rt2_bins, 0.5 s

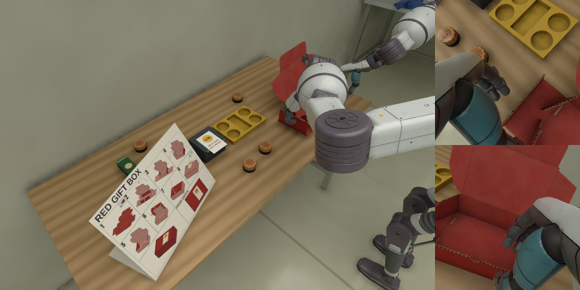R 590 -52 903, 0 25 -97, 100 -1 -1, 44, tips 21 26 153, 30 91 155, 6 90 154. L 630 212 918, -3 -54 -84, -34 -78 52, 81, tips 21 -8 153, 30 -108 155, 6 -109 154. Base. Camera 188 1099 1697, 52 -46 -72, -69 -72 -4

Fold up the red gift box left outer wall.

0 127 129 119 127 127 134 166 128 127 128 128 127 128 128 127 128 128 128 107 123 131 131 75 128 128 128 128 128 128 128 127 128 128 128 128
